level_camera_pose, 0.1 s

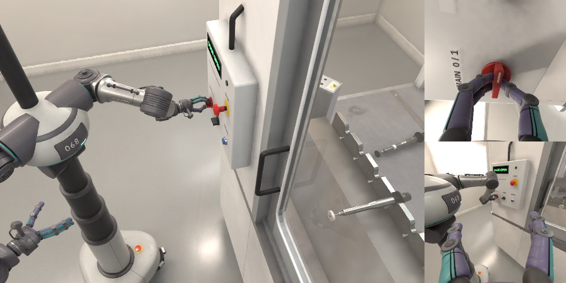R -387 755 435, 52 10 85, 85 -6 -52, 83, tips 0 -50 96, 8 49 97, -8 49 97. L -35 935 1007, 94 7 33, -5 100 -7, 5, tips 0 10 95, 8 -6 97, -8 -7 97. Camera 2036, -1 75 66, 100 2 0
R403689359552510585585494448083t500500500i500500500m500500500 L491734502594507533495600493005t500500500i500500500m500500500

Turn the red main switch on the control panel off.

L491734502594507532506593463000t500474479i500524483m500525481
